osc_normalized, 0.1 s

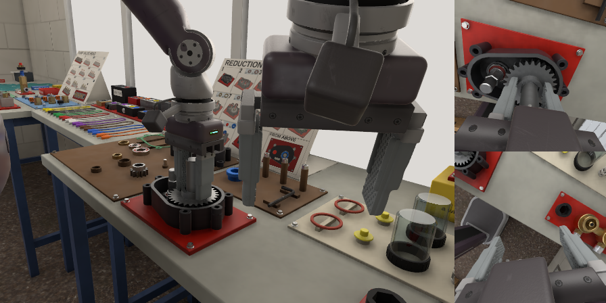R 309 -431 1057, 23 19 -95, 65 -76 0, 94. L 396 -154 939, 0 0 -100, 5 -100 0, 42. Base. Camera 82 -561 1168, 66 69 -30, 73 -69 3

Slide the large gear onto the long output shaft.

[0.000, 0.000, 0.000, 0.000, 0.000, 0.000, -1.00, 0.000, 0.000, -0.005, -0.005, -0.001, 0.000, -0.10, 0.000, 0.000, 0.000]
